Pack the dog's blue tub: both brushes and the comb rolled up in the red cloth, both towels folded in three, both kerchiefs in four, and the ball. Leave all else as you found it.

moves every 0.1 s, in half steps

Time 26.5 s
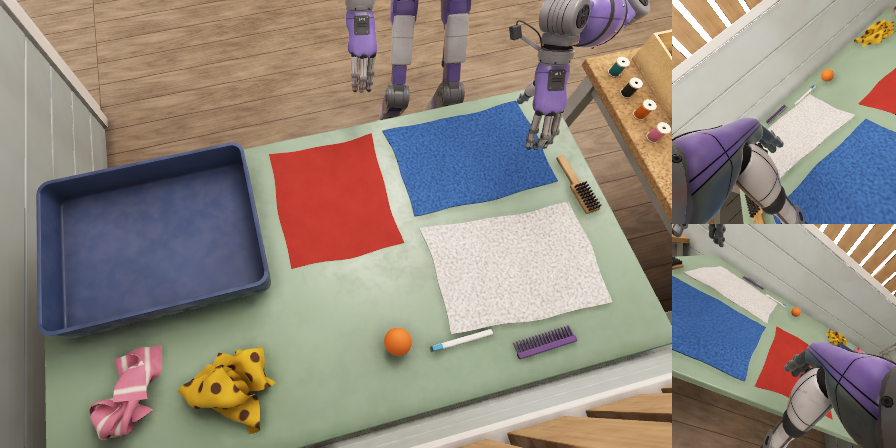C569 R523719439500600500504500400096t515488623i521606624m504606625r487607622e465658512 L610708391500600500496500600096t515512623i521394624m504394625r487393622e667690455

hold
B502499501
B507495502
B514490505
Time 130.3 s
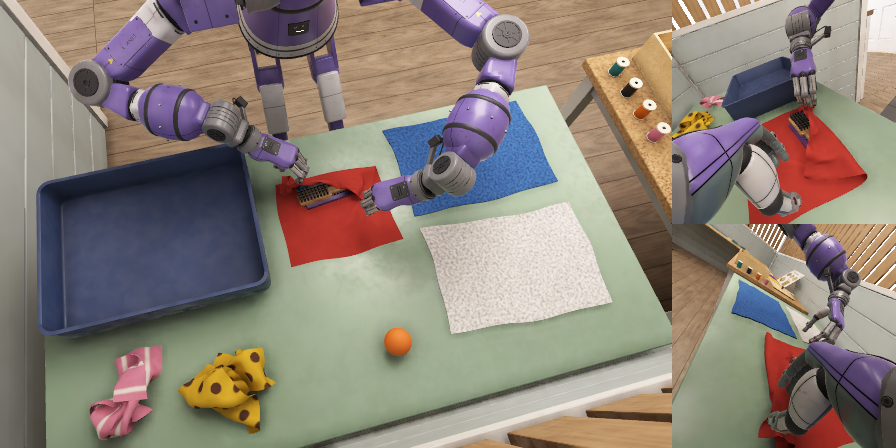C569 R477747385515599496596484476035t515522625i521572626m504571626r488572621e375702414 L532740362494597525597500523045t515483624i521423625m504423625r487422622e589679417

R501502504500466500500
R501504504500466500500
R501504504501468502500
R501504504501468502500
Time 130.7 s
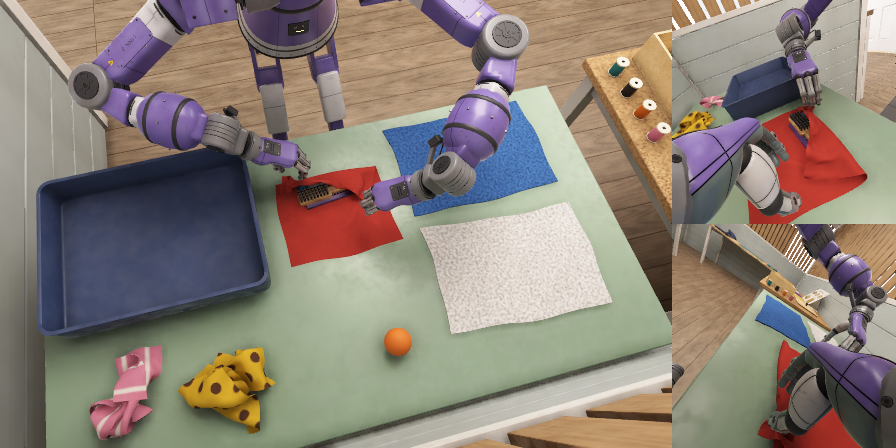C569 R477748386515599500599485501035t515522625i521572626m504571626r488572621e377701410 L532740362494597525597500523045t515483624i521423625m504423625r487422622e589679417

R501506504501468502500
R501508504499468503500
R502510503498468501500
R501516502500476500500
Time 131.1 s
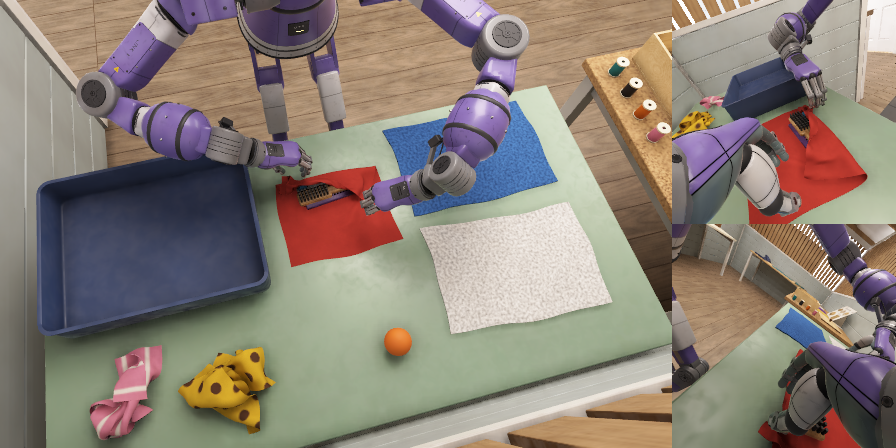C569 R477749387514599503596486525035t515522625i521572626m504571626r488572621e381703406 L532740362494597525597500523045t515483624i521423625m504423625r487422622e589679417

R500520500501486502500e510506491
R500522500
R502520499
R501520497
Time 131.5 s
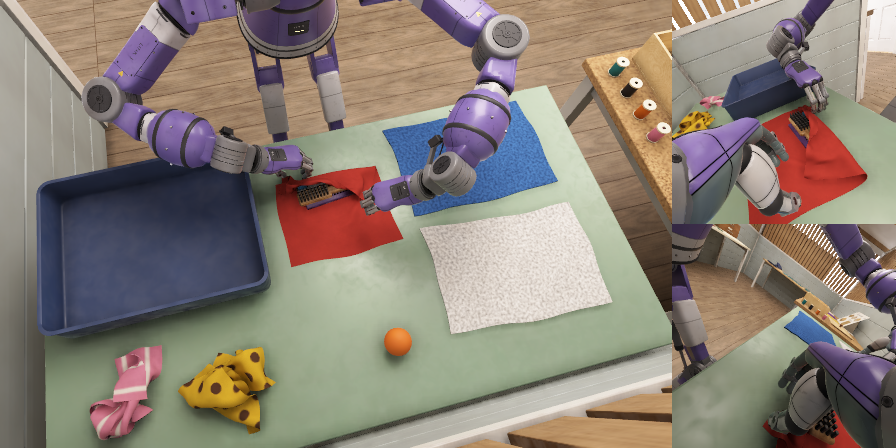C569 R477754387513599505594486531035t515522625i521572626m504571626r488572621e383705405 L532740362494597525597500523045t515483624i521423625m504423625r487422622e589679417

R499518496
hold
Rt499500500
hold
hold
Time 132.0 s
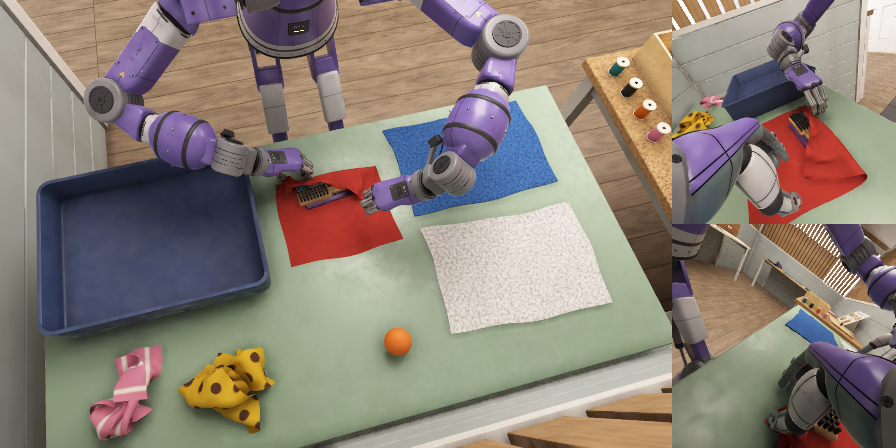C569 R477756387513599504594487531034t516523624i521572626m504571626r488572621e383706405 L532740362494597525597500523045t515483624i521423625m504423625r487422622e589679417

R498506508t498499500
R497506517
R496506522
R495506525
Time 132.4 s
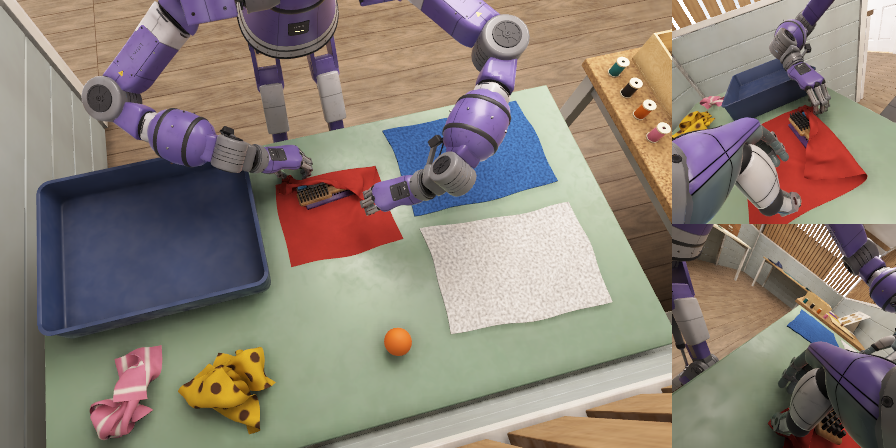C569 R477756388513599504594487531034t512523624i521572626m504571626r488572621e382705406 L532741362494597525597500523045t515483624i521423625m504423625r487422622e589679417

R494506523t503498501
R494506523t504498501
R494506523t505498501
R494506523t506497501
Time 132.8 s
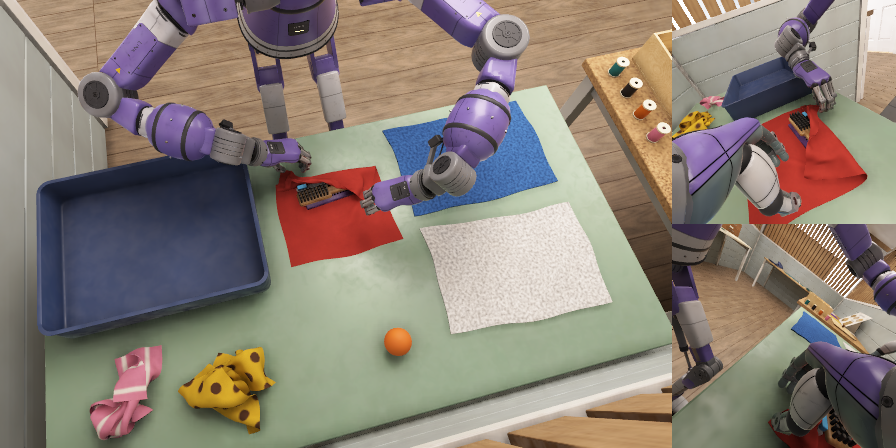C569 R476756394513599504594487531033t512523624i521572626m504571626r488572621e380704408 L532741362494597525597500523045t515483624i521423625m504423625r487422622e589679417

R494506523
R494506523502500499500t506497501
R496506515t506497501
hold
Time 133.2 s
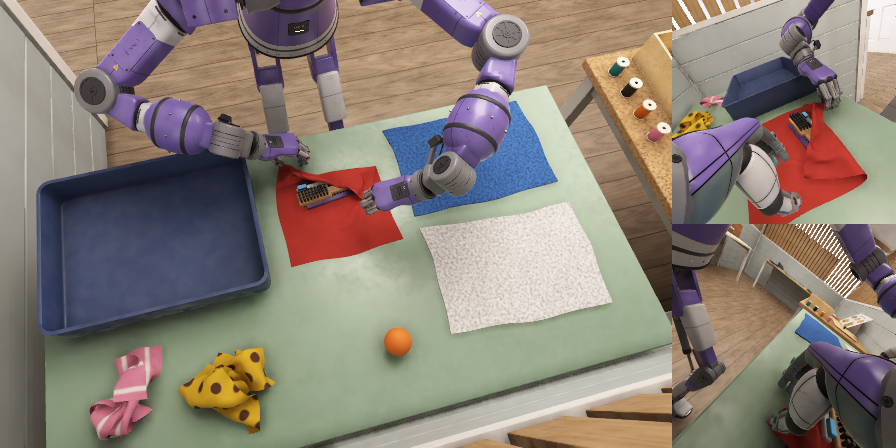C569 R475755397513599504594486531034t514523624i521572626m504571626r488572621e378703410 L532740362494597525597500523045t515483624i521423625m504423625r487422622e589679417

hold
Rt505497500
hold
R498504504t505496500
R499496503
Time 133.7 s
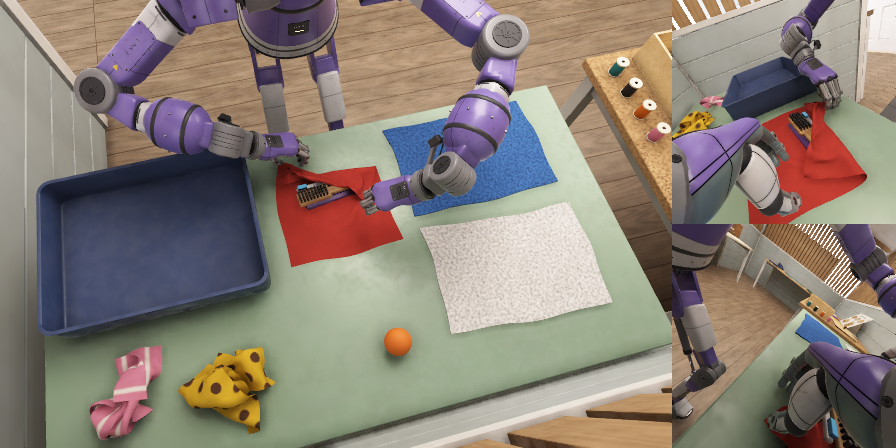C569 R475755398513599504594486531035t518522624i521572626m504571626r488572621e378703410 L532741362494597525597500523045t515483624i521423625m504423625r487422622e589679417

R498488501502502499500
R501478497500512500500t499499501
R501474494499522503500t496502500
R500480493501528504500
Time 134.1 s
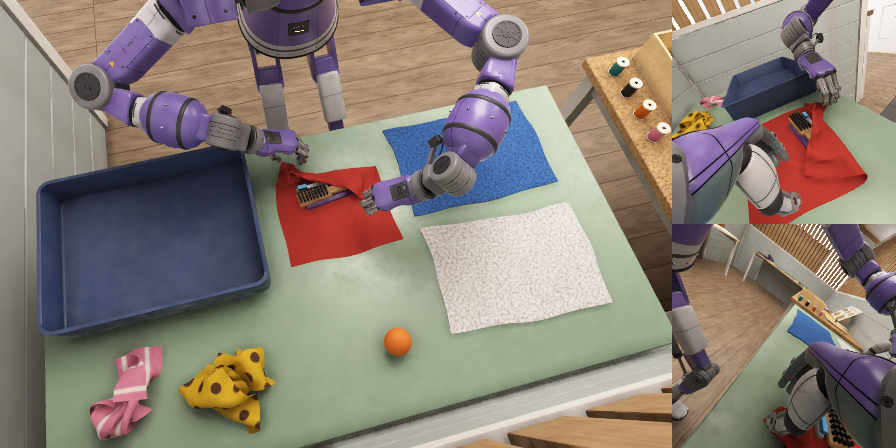C569 R475751397512599503597488521036t517520625i521572626m504571626r488572621e377701411 L532740362494597525597500523045t515483624i521423625m504423625r487422622e589679417

R502488492502532503500
R502492492501532504500t499501500
R502492492501532504500
R500494493501532504500
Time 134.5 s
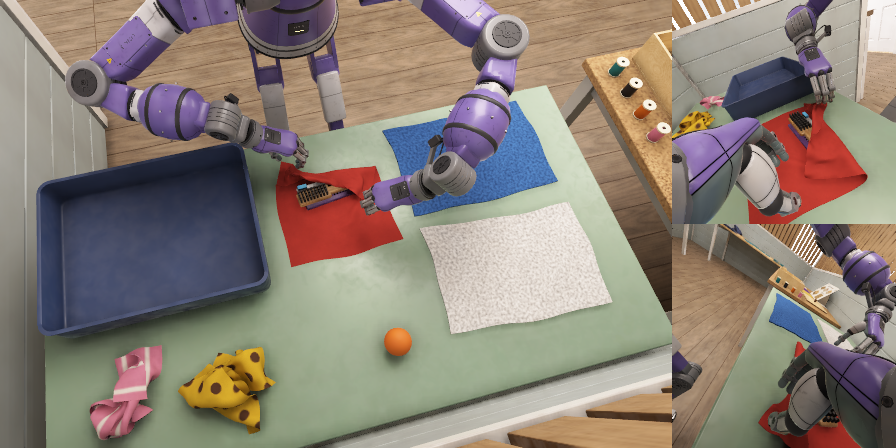C569 R475749395509600501600491496035t515522624i521572626m504571626r488572621e375700412 L532740362494597525597500523045t515483624i521423625m504423625r487422622e589679417

R500496493501532504500
R502498492501532504500
R502498492502530506500
R501498487501528504500
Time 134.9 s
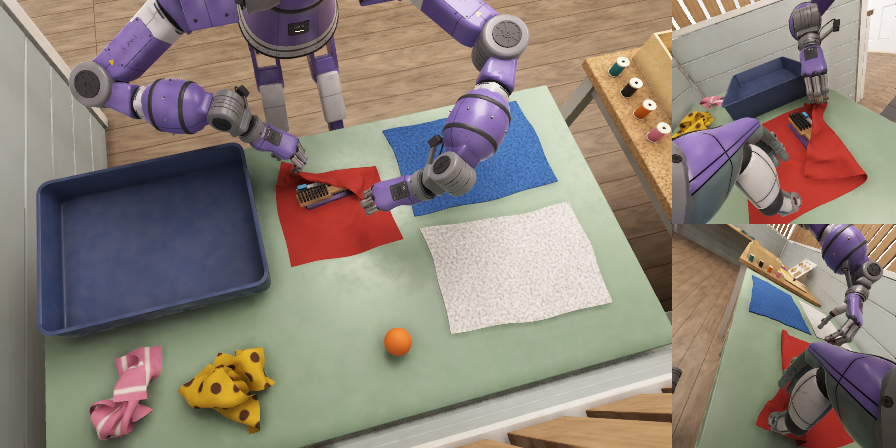C569 R475749393505600500596495473035t515522624i521572626m504571626r488572621e376702413 L532740362494597525597500523045t515483624i521423625m504423625r487422622e589679417

R500500493499518503500
hold
R500500500
hold
hold
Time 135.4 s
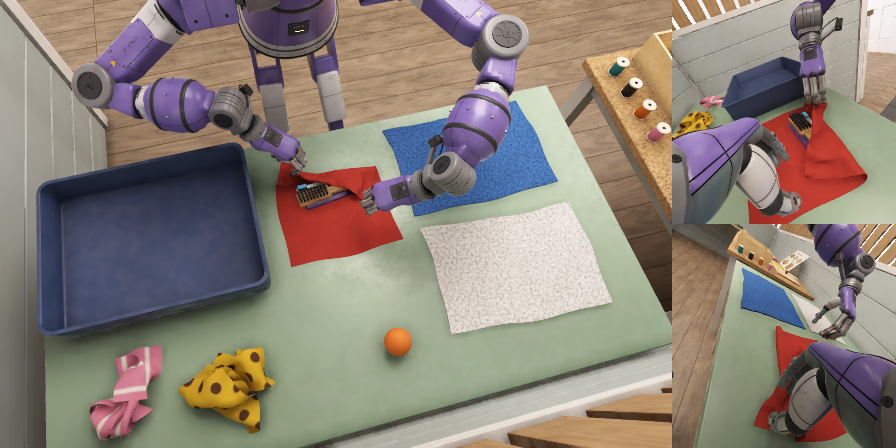C569 R475749392505600500594496467035t515522624i521572626m504571626r488572621e376703414 L532740362494597525597500523045t515483624i521423625m504423625r487422622e589679417

R507518500501508504500
R513532498501518509500
R510530500500516507500e522532500
R504524502499510503500
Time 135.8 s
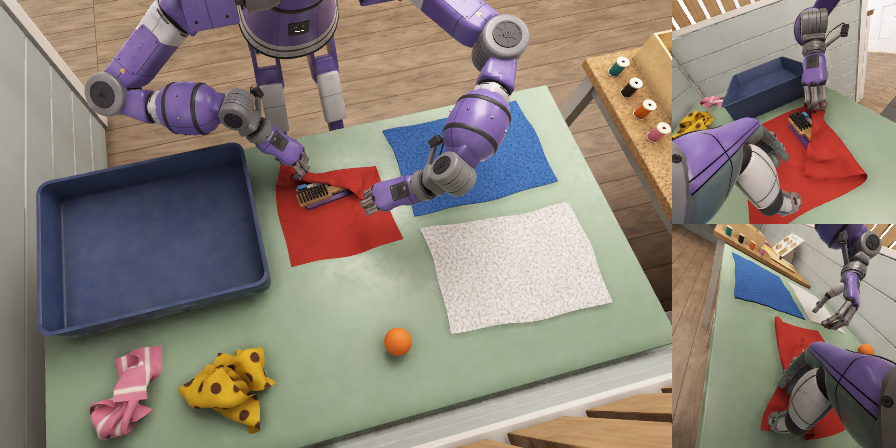C569 R476754392500600500591500458035t515522624i521572626m504571626r488572621e380709414 L532740362494597525597500523045t515483624i521423625m504423625r487422622e589679417

R500520500500506500500
R500518500500506500500
R500512500
R498508501t500501500
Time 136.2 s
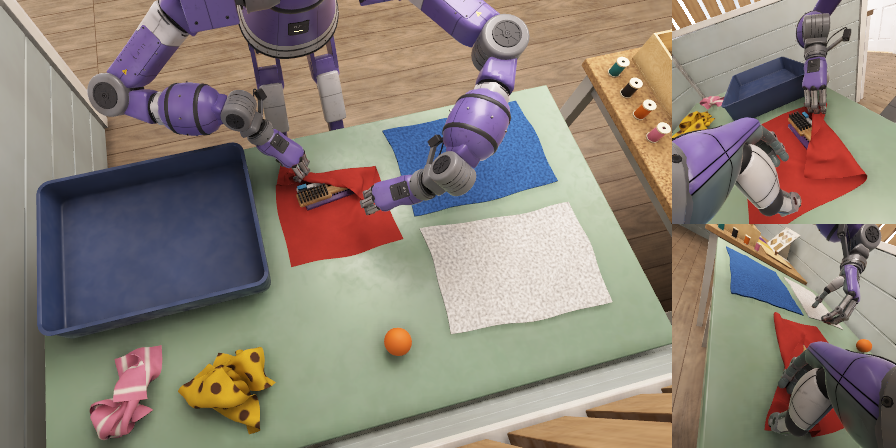C569 R476756392500600500589500455035t515521624i521571626m504571625r488572621e380711415 L532740362494597525597500523045t515483624i521423625m504423625r487422622e589679417

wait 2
Rt501505500i500495500m500495500r500495500
hold
Rt500506500i500494500m500495500r500495500
Rt500506500i500494500m500495500r500495500
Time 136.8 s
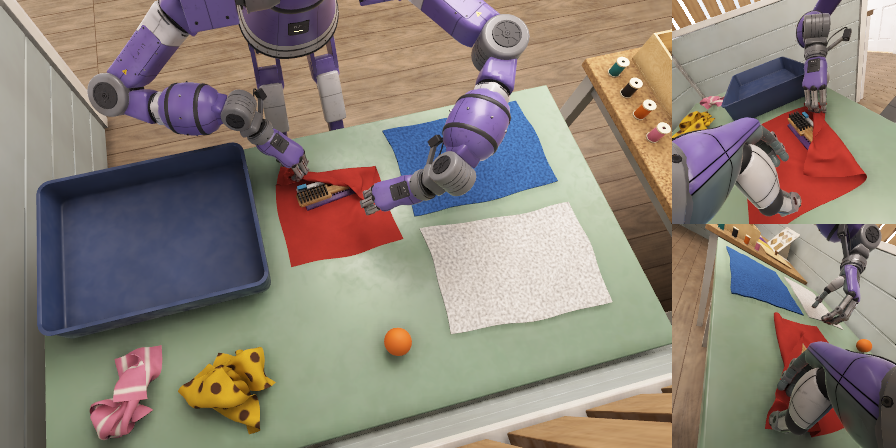C569 R476756392500600500589500455028t514523625i521567626m504566625r488567621e380711415 L532740362494597525597500523045t515483624i521423625m504423625r487422622e589679417

Ri500494500m500495500r500495500
Rt501507500i500494500m500495500r500495500
Rt501507500i500494500m500494500r500495500
Rt501508500i500494500m500494500r500495500
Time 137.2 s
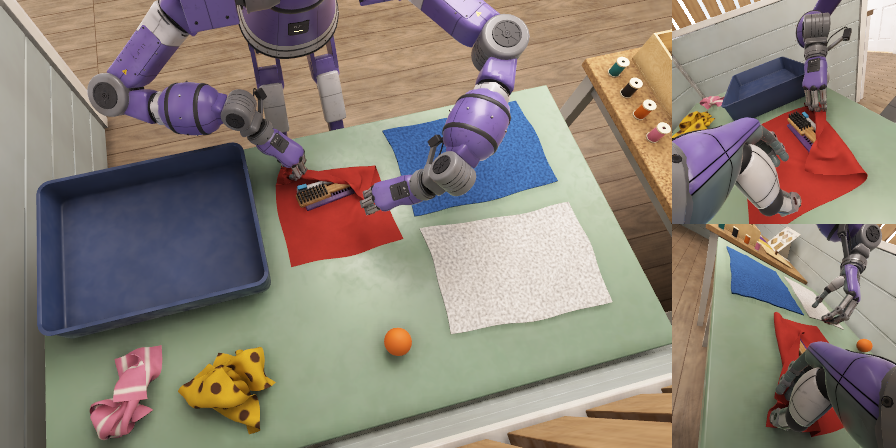C569 R476756392500600500589500455019t514526625i521560626m504560626r488561622e380711415 L532740362494597525597500523045t515483624i521423625m504423625r487422622e589679417

Rt501509499i500494500m500494500r500495500
Rt501510499i500493500m500494500r500495500
Rt501511499i500493500m500494500r500495500
Ri500492498m500494499r500495500
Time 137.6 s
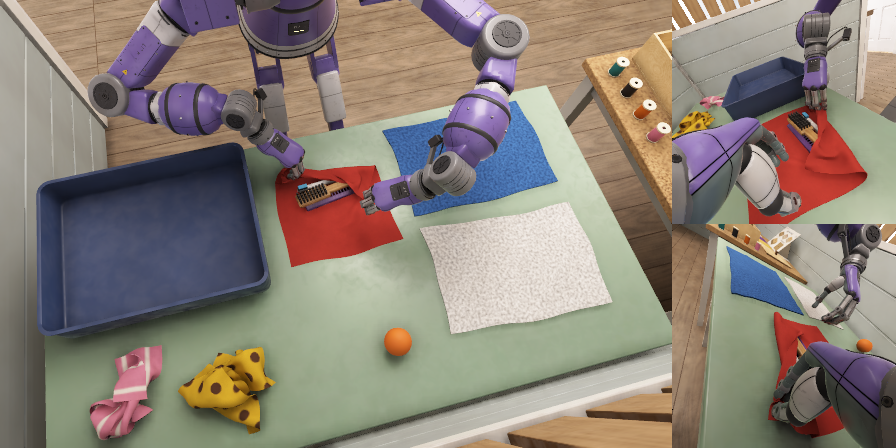C569 R476756392500600500589500455005t515533625i521553626m504553626r488555622e381711415 L532740362494597525597500523045t515483624i521423625m504423625r487422622e589679417

Rt500507499m500494499r500495500
Rt500508499r500495500
Rt500506499i499500500m500499500r500496500
Rt502517494i499492497m500497498
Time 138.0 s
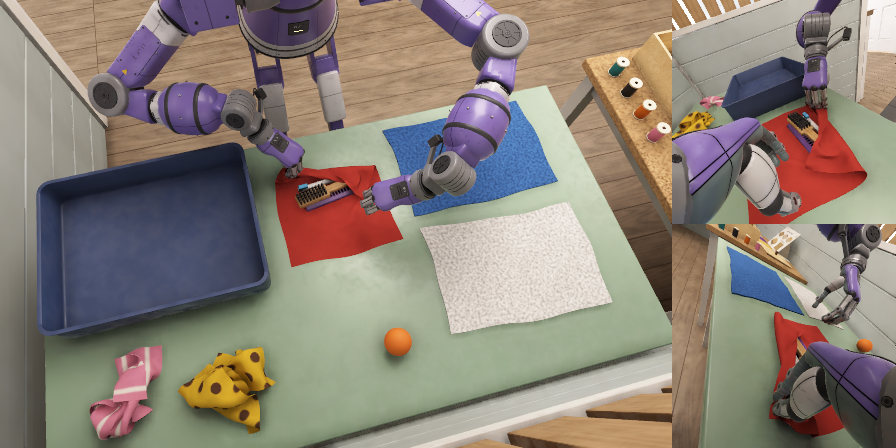C569 R476756392500600500589500455000t514536626i521549625m504548626r488549622e381711415 L532740362494597525597500523045t515483624i521423625m504423625r487422622e589679417

Rt504530487i498484493m501492496
Rt505538480i497479489m501489494
hold
hold
Rt505537481
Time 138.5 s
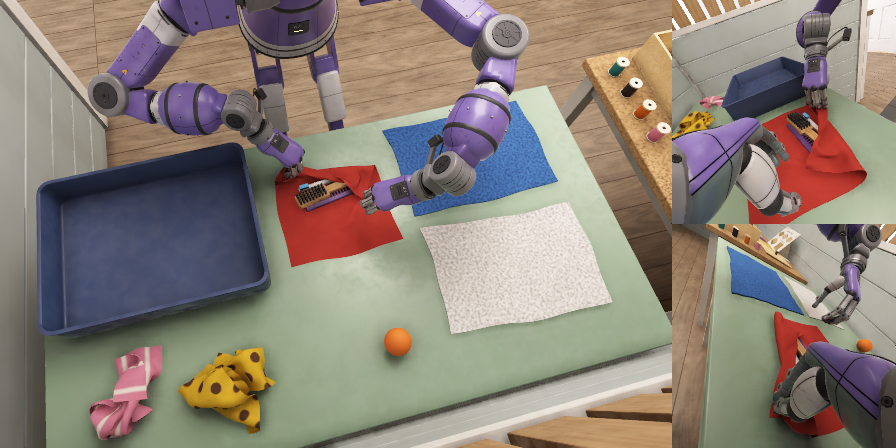C569 R476756392500600500589500455000t515538625i521548625m505548625r488548622e380711415 L532740362494597525597500523045t515483624i521423625m504423625r487422622e589679417

hold
hold
hold
hold
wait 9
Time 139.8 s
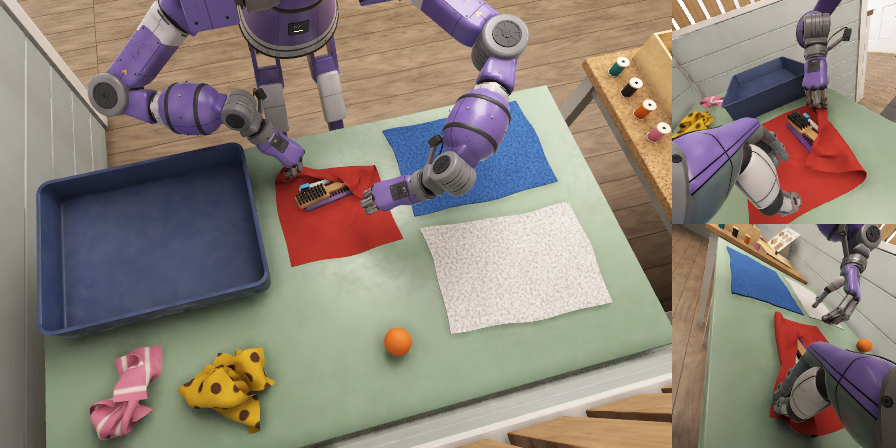C569 R476756392500600500589500455000t515538625i521548625m505548625r488548622e380711415 L532740362494597525597500523045t515483624i521423625m504423625r487422622e589679417

R502492496500492500500
R506478494500482500500
R506470491502476499500
R507468488503472501500
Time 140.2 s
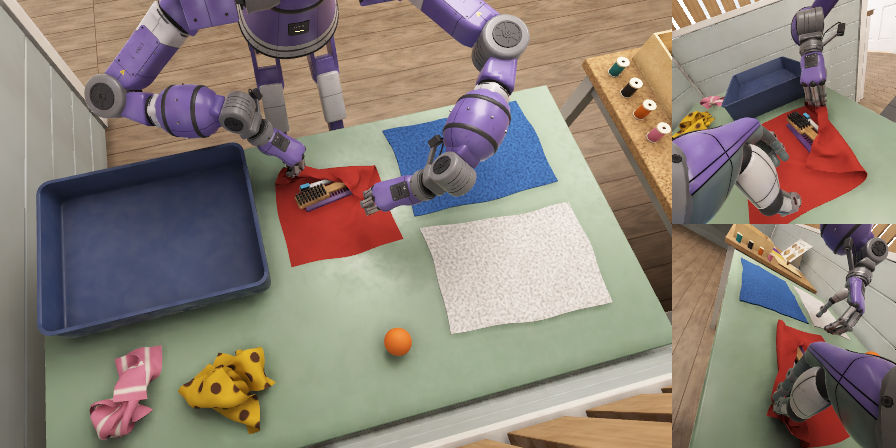C569 R477752391500600501595500468000t515538625i521548625m505548625r488547622e381709411 L532740362494597525597500523045t515483624i521423625m504423625r487422622e589679417

R508470483506472501500
R508472480510470500500
R508474476513470501500
R508476473516470502500
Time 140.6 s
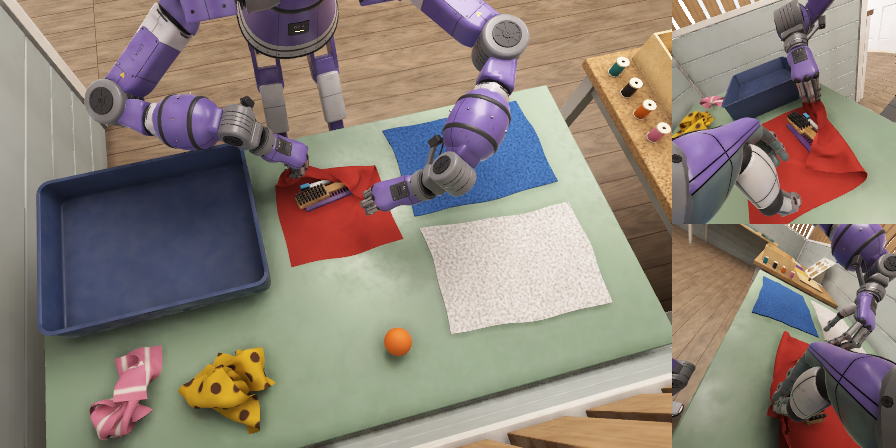C569 R479746386498600508599503490000t515538625i521548625m505548625r488547622e384705404 L532740362494597525597500523045t515483624i521423625m504423625r487422622e589679417

R506480474519472499500
R506484474522474500500
R506488474524476500500
R505490475526480502500
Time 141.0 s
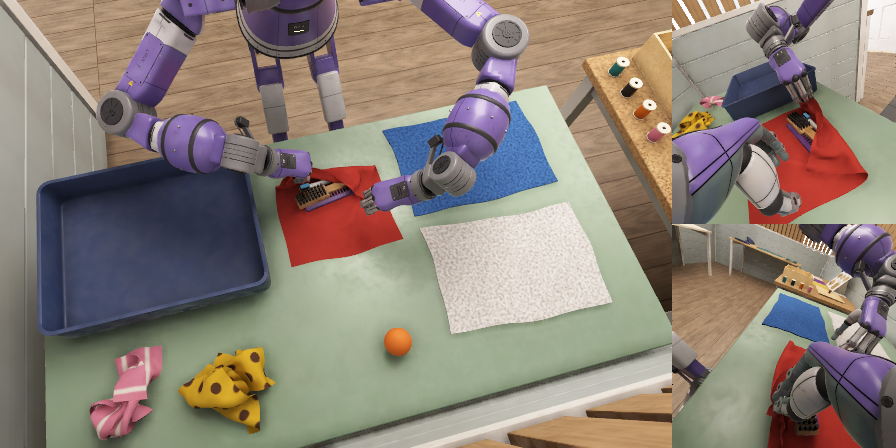C569 R480742381495597524599503510000t515538625i521548625m505548625r488547622e392705396 L532740362494597525597500523045t515483624i521423625m504423625r487422622e589679417

R505492472528482503500
R506496469528484503500
R506498467531488503500
R505502465532494505500
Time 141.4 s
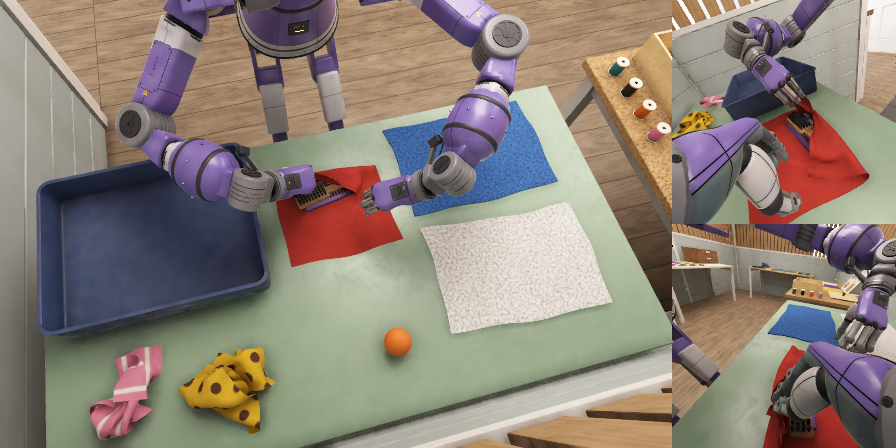C569 R481741375490589545598501521000t514538625i521548625m505548626r488547622e402707389 L532740362494597525597500523045t515483624i521423625m504423625r487422622e589679417

R506506462533496506500
R505508461533496506500
R505512461532498508500
R504514466529498507500
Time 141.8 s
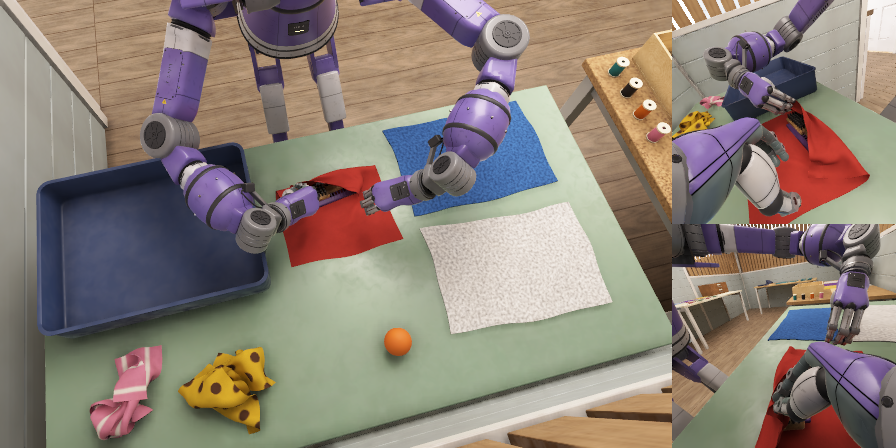C569 R482742368485574565597499523000t514538625i521547625m505548626r488547622e416707383 L532740362494597525597500523045t515483624i521423625m504423625r487422622e589679417

R501508480518498505500
hold
hold
hold
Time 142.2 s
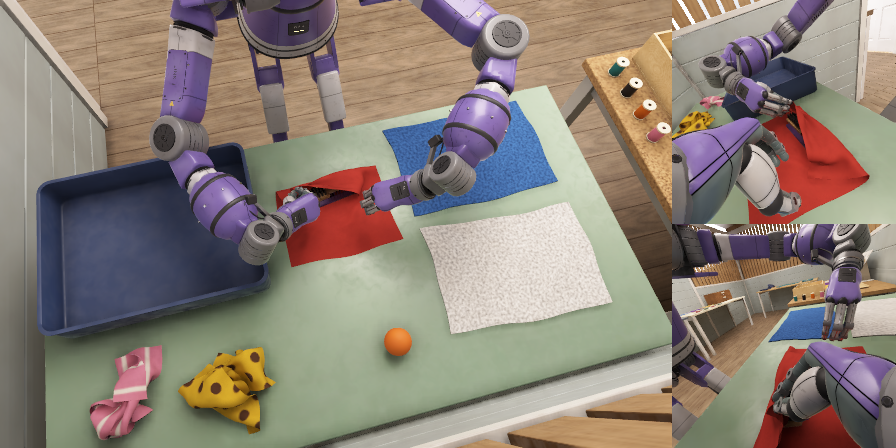C569 R482743366484571569597500524000t514538625i521547625m505548626r488547622e421707381 L532740362494597525597500523045t515483624i521423625m504423625r487422622e589679417

hold
hold
hold
hold
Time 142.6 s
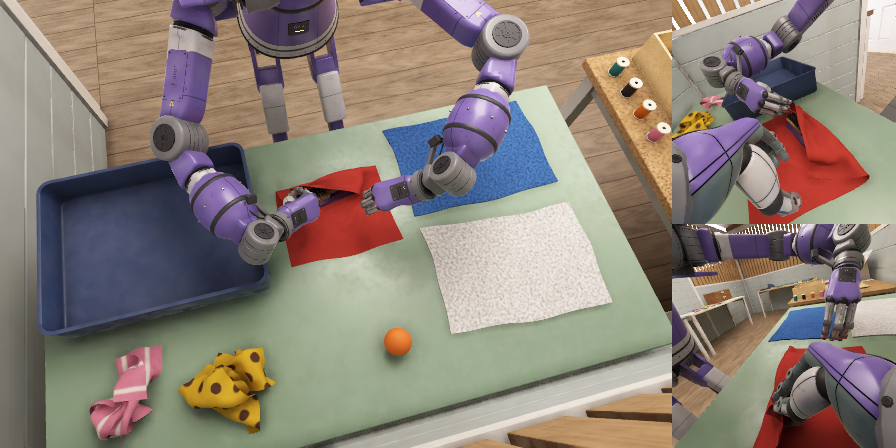C569 R482743366483571569597500524000t514538625i521547625m505548626r488547622e421707381 L532740362494597525597500523045t515483624i521423625m504423625r487422622e589679417

hold
hold
hold
hold
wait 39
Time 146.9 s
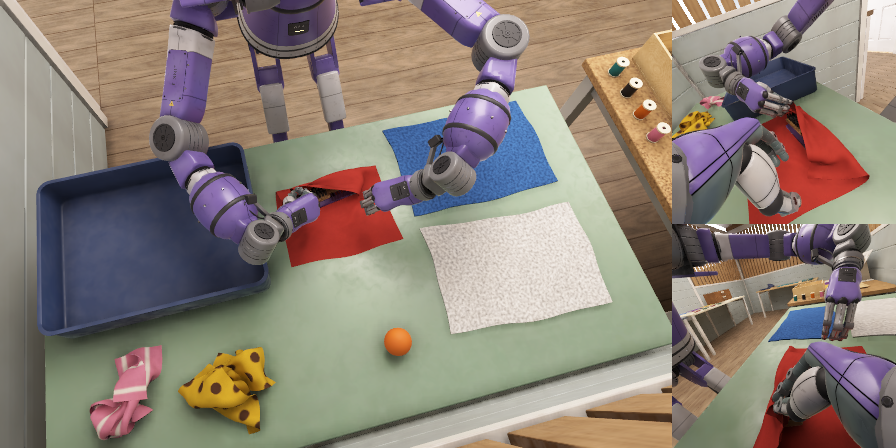C569 R482743366483571569597500524000t514538625i521547625m505548626r488547622e421707381 L532740362494597525597500523045t515483624i521423625m504423625r487422622e589679417

hold
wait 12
R501506487511500502500
R500510476519500504500
R501514470521500505500
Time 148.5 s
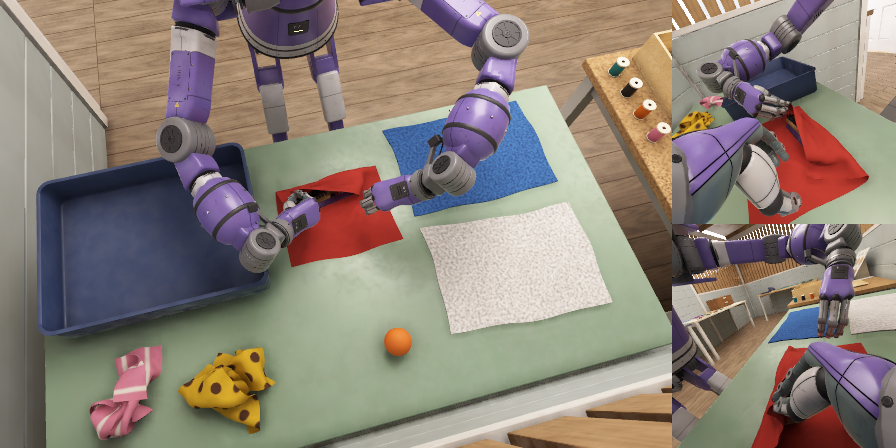C569 R482744364483565574597499523000t514538625i521547625m505548626r488547622e426706380 L532740362494597525597500523045t515483624i521423625m504423625r487422622e589679417

R500516471516500506500
R499520474513500505500
R498518479512500504500
R499512491
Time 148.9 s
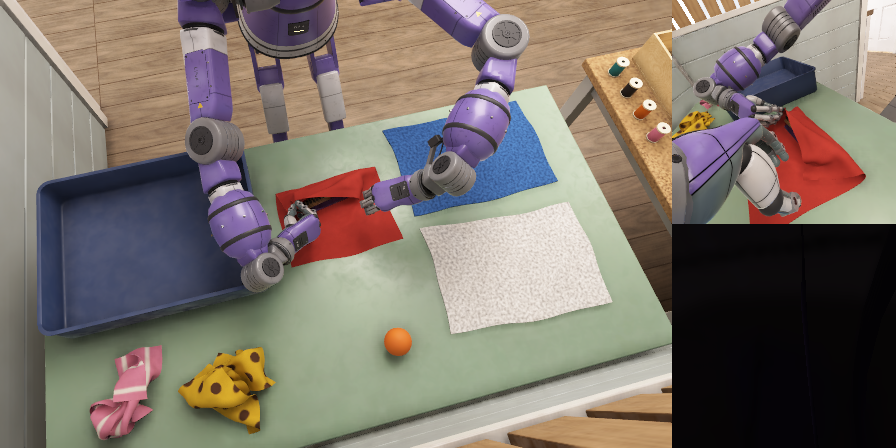C569 R481747358481555581597499523000t514538625i521547625m505548626r488547622e444701376 L532740362494597525597500523045t515483624i521423625m504423625r487422622e589679417

R499504496
R498502497
hold
hold
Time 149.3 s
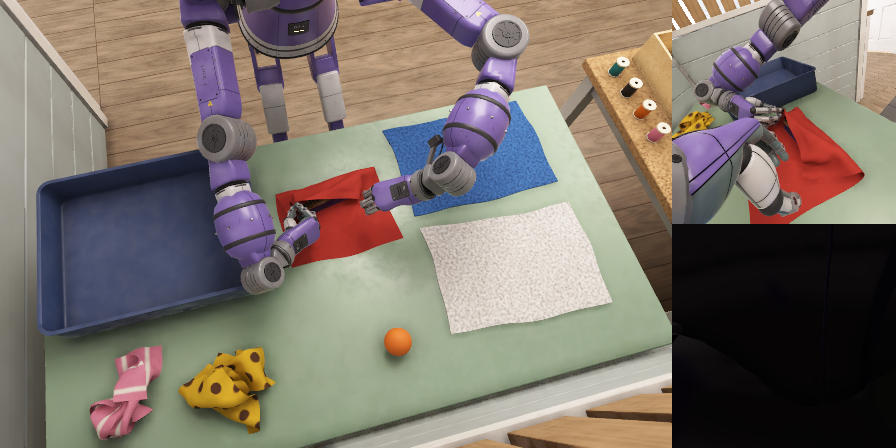C569 R481748358481555581597500523000t514538625i521547625m505548626r488547622e448699376 L532740362494597525597500523045t515483624i521423625m504423625r487422622e589679417

hold
hold
hold
R499506498489500498500e454510497
R499510496478500496500
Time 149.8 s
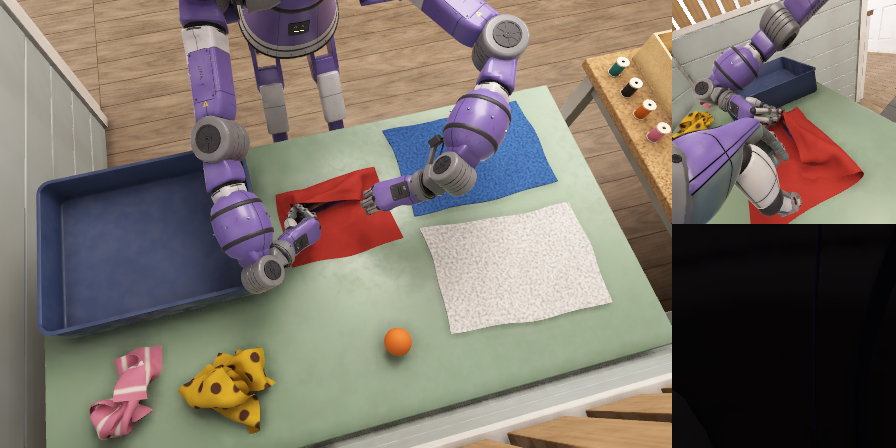C569 R481749357481560578597501523000t514538625i521547625m505548626r488547622e445700376 L532740362494597525597500523045t515483624i521423625m504423625r487422622e589679417

R495512496474500494500
R497510495473500492500
R499506498482500495500
R500502500
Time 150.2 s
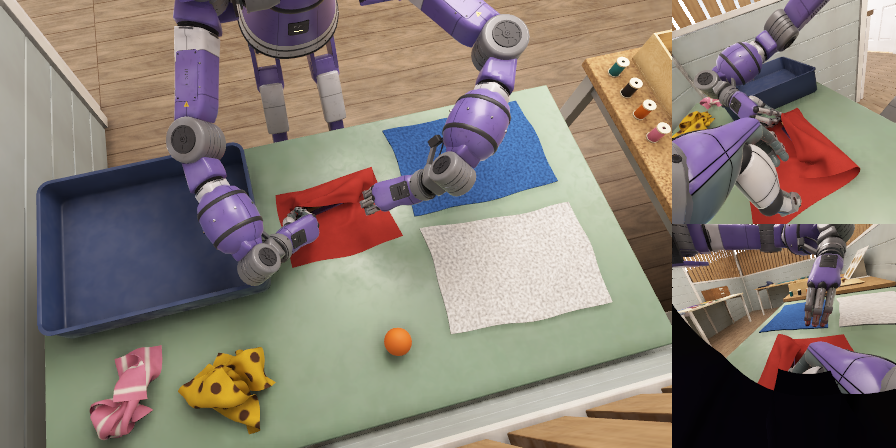C569 R481751356483572568597501524000t514538625i521548625m505548626r488547622e432703377 L532740362494597525597500523045t515483624i521423625m504423625r487422622e589679417

hold
hold
hold
hold
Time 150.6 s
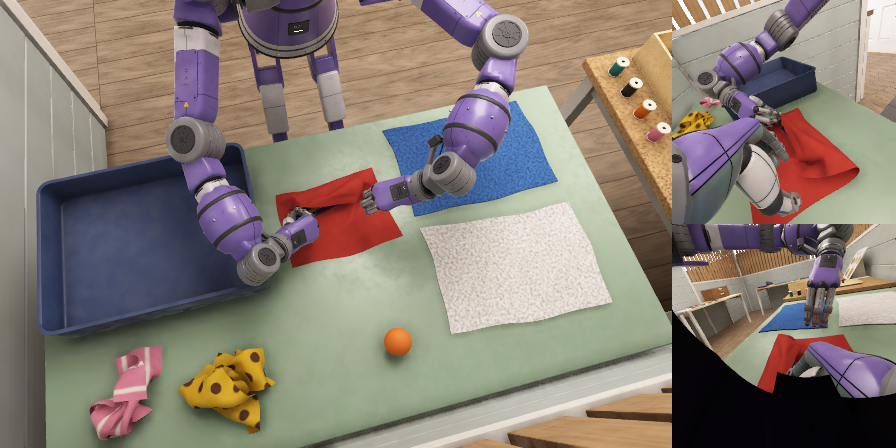C569 R481751356483572568597500523000t514538625i521548625m505548626r488547622e431703377 L532741362494597525597500523045t515483624i521423625m504423625r487422622e589679417

hold
Rt505535482i497482490m500490494
Rt503521490i499494496m499500497r499507501
Rt501498498i500514502m499514500r499517501
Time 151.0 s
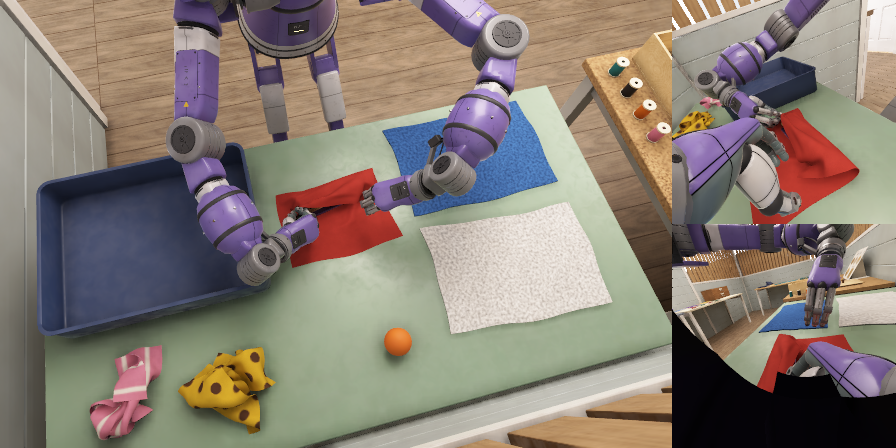C569 R481751356483572568597500523000t514540624i522550625m505551625r487551622e431703377 L532740362494597525597500523045t515483624i521423625m504423625r487422622e589679417

Rt500484500i500521501m499517500r500520501
Rt501480501i499521500m500517500r501512499
Rt500485501i499513499m500511500r501509499
Rt500495500i499504499r500505499
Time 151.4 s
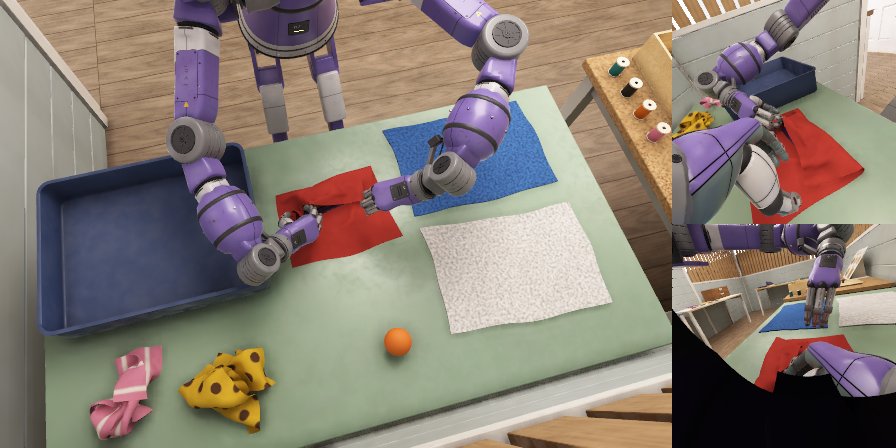C569 R481751356483572568597500523032t515523624i521571625m504569625r488568622e431703377 L532740362494597525597500523045t515483624i521423625m504423625r487422622e589679417

hold
Ri500499500
hold
hold
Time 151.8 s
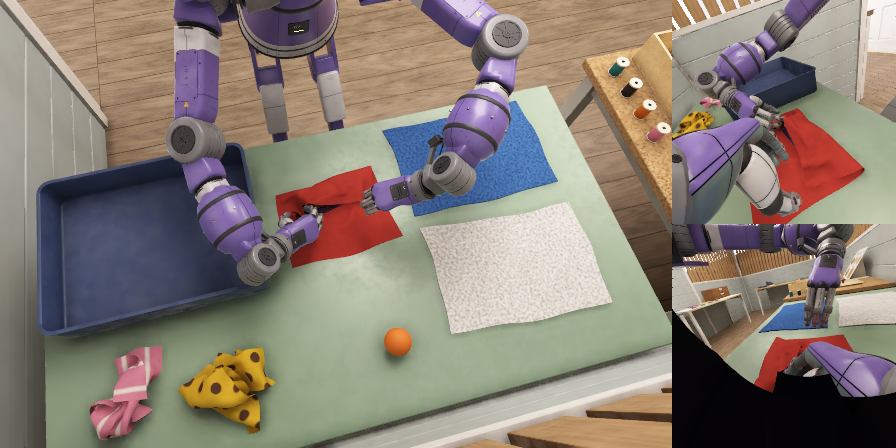C569 R481751356483572568597500523034t515522624i521571625m504571625r487571622e431703377 L532740362494597525597500523045t515483624i521423625m504423625r487422622e589679417

hold
hold
hold
hold
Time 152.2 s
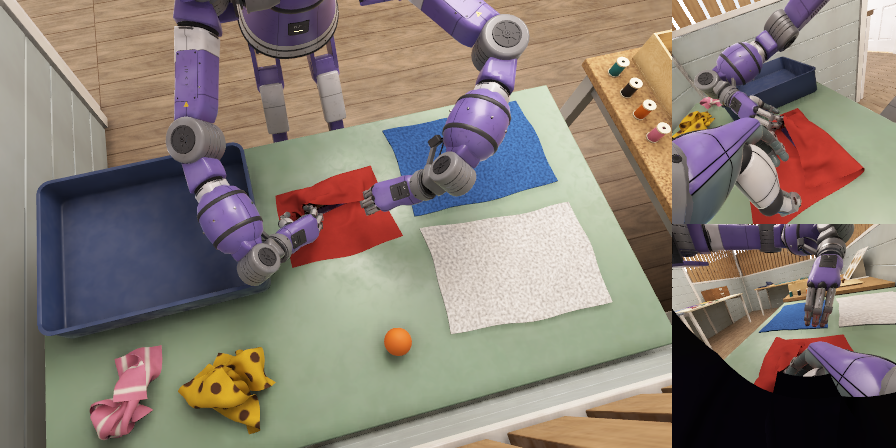C569 R481751356483572568597500523034t515522624i521571625m504571625r487571622e431703377 L532740362494597525597500523045t515483624i521423625m504423625r487422622e589679417

R499496491488500496500t500497500i500503500m500503500r500503500
R499490484476500492500
R498488482471500493500
R500488483471500493500
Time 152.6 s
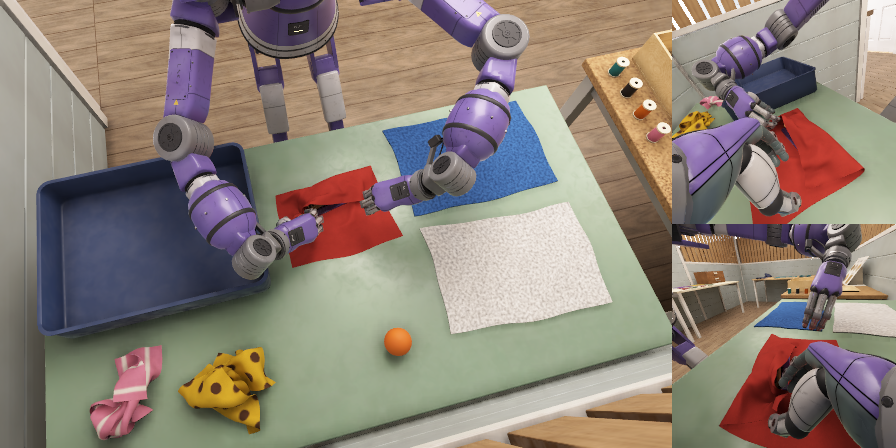C569 R481749353487583554597500524039t515520624i521573625m504574625r487574622e425702378 L532740362494597525597500523045t515483624i521423625m504423625r487422622e589679417

R503488483471500493500e461488502
R503486483470500491500
R502484484471500493500
R502484484471502493500
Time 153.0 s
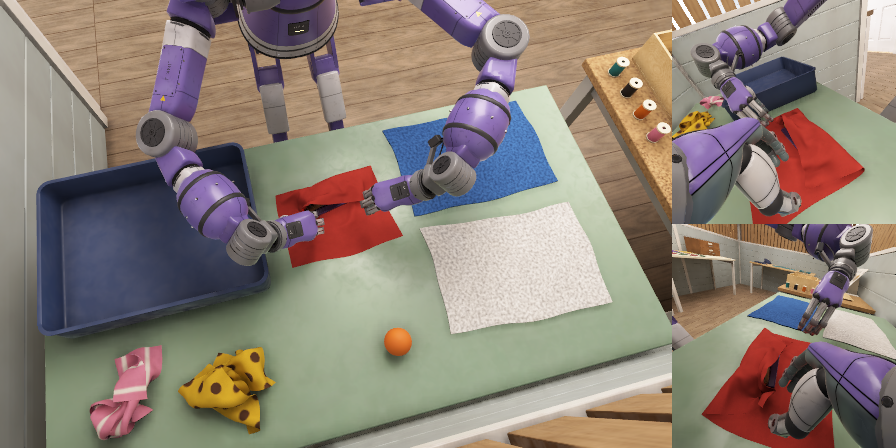C569 R482747349491593537597500524039t515520624i521574625m504574625r487574622e417700378 L532740362494597525597500523045t515483624i521423625m504423625r487422622e589679417

R503484486473502492500
R503484486473500492500
R503484486471500493500
R502484489474500494500
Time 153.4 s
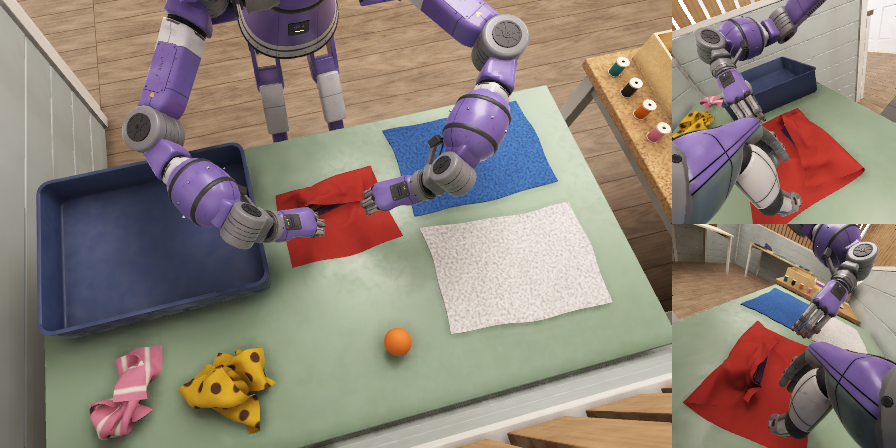C569 R483743345496599514597500523039t515520624i521574625m504574625r487574622e411699380 L532740362494597525597500523045t515483624i521423625m504423625r487422622e589679417

R501490494482500495500
R501496497
hold
hold
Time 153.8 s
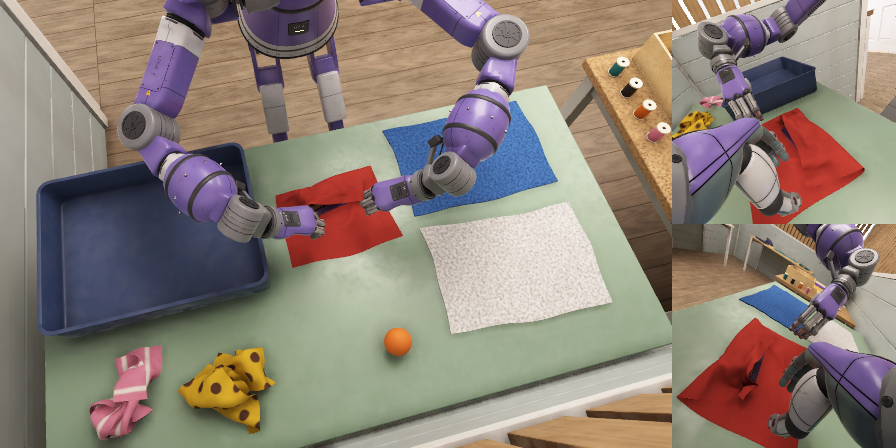C569 R483742344498600508597500523039t515520624i521574625m504574625r487574622e408698381 L532741362494597525597500523045t515483624i521423625m504423625r487422622e589679417

hold
R504510485497498499500t500502500m500499500r500499500 L507512481491498497500t500496500i500504500m500505500r500504500
R508520468494496499500t501510499i500496500m500497500 L512524461482496495500t500491500m500502500
R509524460493496497500t500503500i500499500m500499500 L514530452479496495500t500498500i500501500r500502500
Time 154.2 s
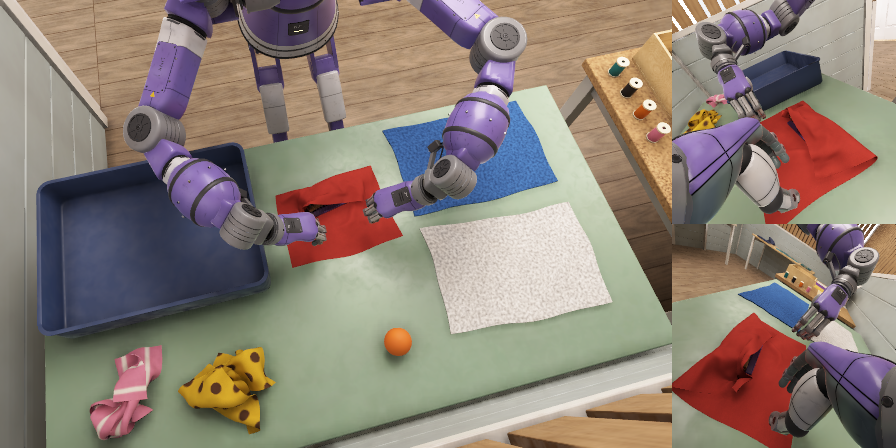C569 R484745339499600506597500525032t515525624i521572625m504572625r487574622e411699380 L534744356496599517597500524037t515478624i521427625m504425625r487426622e588680417

R508524461492498498500t501511498i500494499m500497499 L515528454477498494500t500496500i500503500m500502500r500502500
R509522463492498498500t500496501i500501500m500501500 L513526455477498494500t501486497i500510498m500506499r500501500
R508522466492498498500m500501500 L514526457478498493500t500498500i500501500m500501500
R505514479t499493501 L509518474488498496500t500505501m500500501
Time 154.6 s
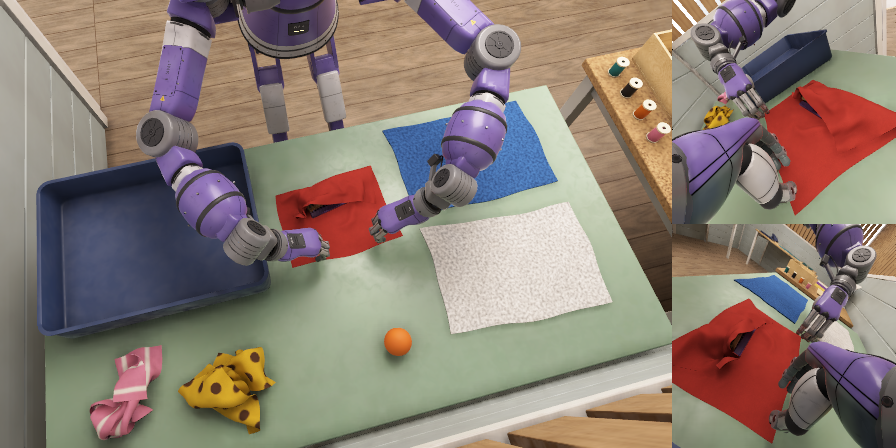C569 R485750331500600501596500526034t515523624i521572625m504573625r487573622e417700378 L537750346500600501597499526027t515472623i521431625m504428625r487427622e586683415

L502506492494498499500
hold
L500498500
R499500498
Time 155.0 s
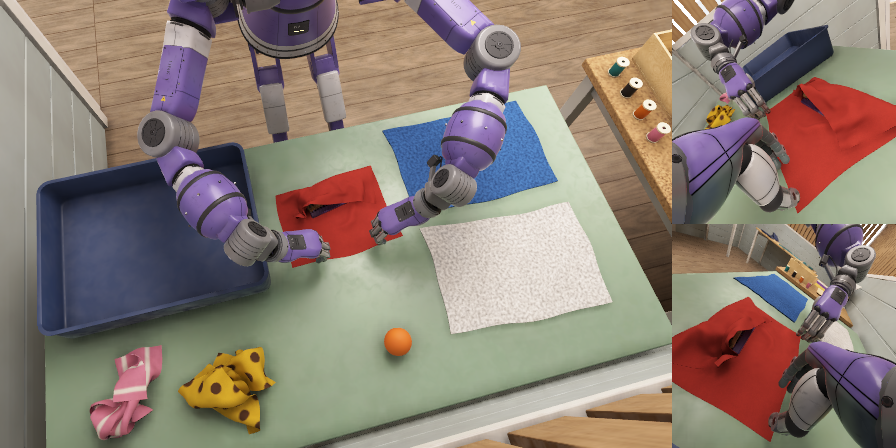C569 R486750331500600500596500526036t515521624i521572625m504573625r487573622e418700378 L537750345500600500596500527036t515478625i521428625m504428626r487427622e586684415

hold
hold
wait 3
L498500501
hold
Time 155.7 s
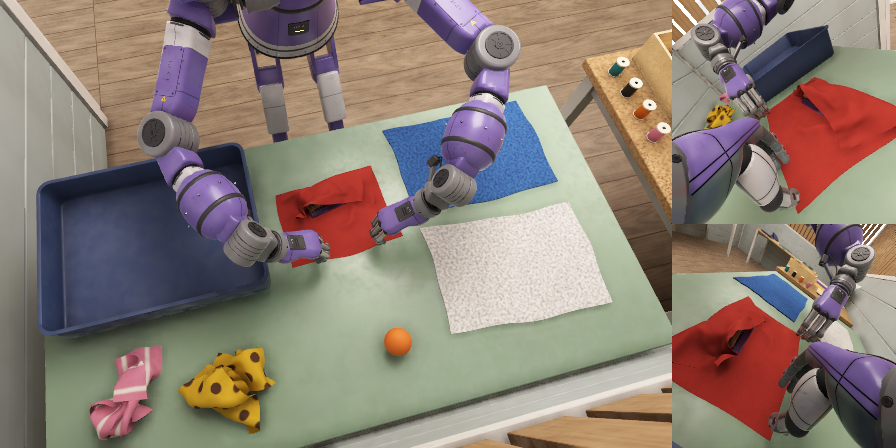C569 R485750331500600500597500526036t515521624i521572625m504573625r487573622e418700378 L537750346500600500596500527036t515478625i521428625m504428626r487427622e586684415

L500500500
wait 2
R501514497 L497514495500494500500e497496495
R498528494500502500500 L493526490500486500500e495504496
R498528497 L496526493e494512499
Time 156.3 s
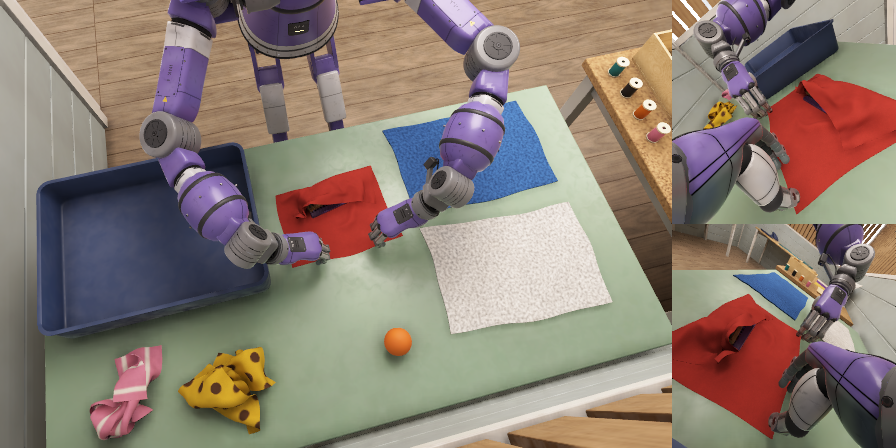C569 R485753330500600500597500526036t515521624i521572625m504573625r487573622e419701378 L536753344500600500595500531036t515478625i521428625m504428626r487427622e585684415

R499520498 L497522499500496500500e496512501
R502516499 L500518500e497508499
R500516500 L501516502
R500508500 L500508500
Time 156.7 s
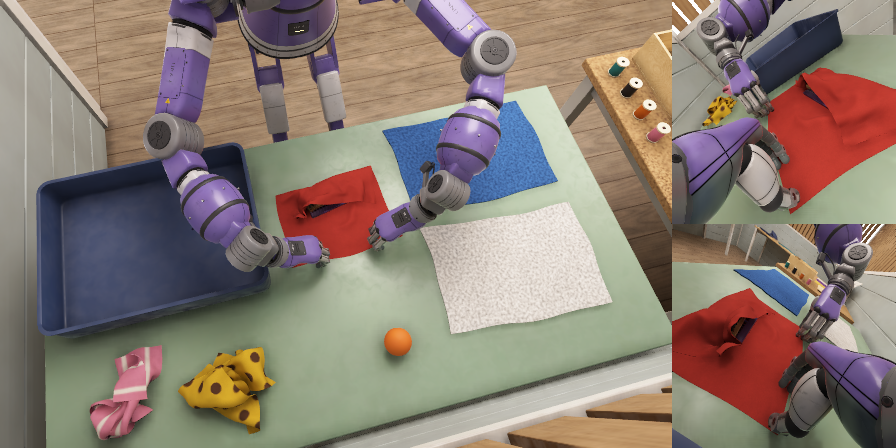C569 R485756330500600500597500525036t515521624i521572625m504573625r487573622e420702379 L536756344500600500594500533036t515478625i521428625m504428626r487427622e584686414

Lm500499500
R500508500
Lm500499500
Rm500500501
Lm500499500
Rt500501501i500501501
Rt500503501i500499501m500498501r500497500 Lt500497500i500502500m500502500r500503500
R500508500t500505500i500496500m500495500r500495500 L499506498t500495500i500505500m500504500r500505500
